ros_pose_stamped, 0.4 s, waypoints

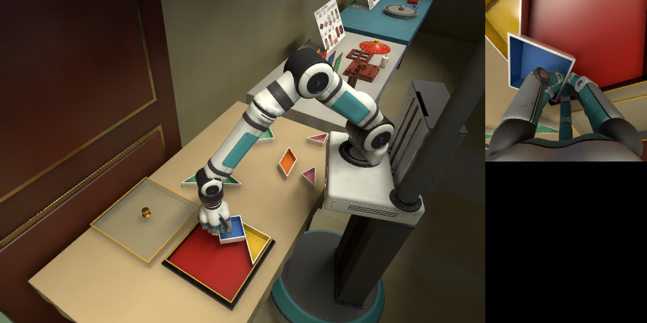R 504 275 867, -5 -3 -100, 99 -15 -5, 4, tips 0 -14 145, 7 -2 149, 3 6 147, -7 7 148, -12 -6 145. Base. Camera 304 888 1805, 14 -71 -69, -98 -21 2
pose: {position: {x: 0.5036, y: 0.2754, z: 0.8671}, orientation: {x: -0.759, y: -0.650, z: 0.030, w: 0.008}}
gripper: {position: 0.0043}
thumb: {thumb_x: 0.0000, thumb_y: -0.0135, thumb_z: 0.1454}
index: {index_x: 0.0074, index_y: -0.0024, index_z: 0.1488}
middle: {middle_x: 0.0035, middle_y: 0.0065, middle_z: 0.1472}
ring: {ring_x: -0.0066, ring_y: 0.0070, ring_z: 0.1475}
little: {little_x: -0.0117, little_y: -0.0059, little_z: 0.1452}
base: {forward: 0.0000, left: 0.0000, turn_left: 0.000}

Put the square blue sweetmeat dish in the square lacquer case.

pose: {position: {x: 0.5029, y: 0.2745, z: 0.8610}, orientation: {x: -0.755, y: -0.654, z: 0.043, w: 0.022}}
gripper: {position: 0.0085}
thumb: {thumb_x: 0.0000, thumb_y: 0.0016, thumb_z: 0.1360}
index: {index_x: -0.0195, index_y: 0.0066, index_z: 0.1278}
middle: {middle_x: -0.0110, middle_y: -0.0149, middle_z: 0.1283}
ring: {ring_x: 0.0094, ring_y: -0.0134, ring_z: 0.1288}
little: {little_x: 0.0073, little_y: 0.0071, little_z: 0.1312}
